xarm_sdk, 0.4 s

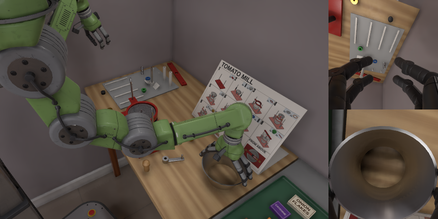R 493 -452 64, -1 0 -100, 0 100 0, 126, tips 19 -91 136, 18 92 135, -18 92 136, -18 -92 135. L 524 298 302, 31 0 -95, 0 100 0, 36, tips 18 26 146, 18 -26 147, -18 -26 147, -18 26 147. Base. Camera -39 -653 794, 55 52 -65, 69 -73 0
right.set_servo_cartesian([493.0, -452.4, 63.6, 180.0, -0.3, 179.7])
right.set_gripper_position(850)
right.move_thumb(18.7, -91.1, 135.8)
right.move_index(18.4, 91.8, 135.3)
right.move_middle(-18.4, 91.7, 135.6)
right.move_ring(-18.4, -91.8, 135.4)
left.set_servo_cartesian([524.3, 297.5, 302.3, -179.7, 18.0, -180.0])
left.set_gripper_position(242)
left.move_thumb(18.4, 26.0, 146.4)
left.move_index(18.4, -25.8, 146.5)
left.move_middle(-18.4, -25.7, 146.9)
left.move_ring(-18.4, 25.9, 146.7)
base.move(0.0, 0.0, 0.0)

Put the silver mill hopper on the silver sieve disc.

right.set_servo_cartesian([492.9, -452.4, 63.7, 180.0, -0.3, 179.7])
right.move_thumb(18.8, -63.9, 146.4)
right.move_index(18.4, 53.6, 148.7)
right.move_middle(-18.4, 51.2, 149.1)
right.move_ring(-18.4, -51.4, 149.4)
left.set_servo_cartesian([524.3, 297.7, 302.3, -179.7, 18.0, -180.0])
left.set_gripper_position(241)
left.move_thumb(18.4, 26.4, 146.4)
left.move_index(18.4, -25.9, 146.5)
left.move_middle(-18.4, -25.6, 147.0)
left.move_ring(-18.4, 25.3, 146.3)
base.move(-0.2, 0.1, 0.0)
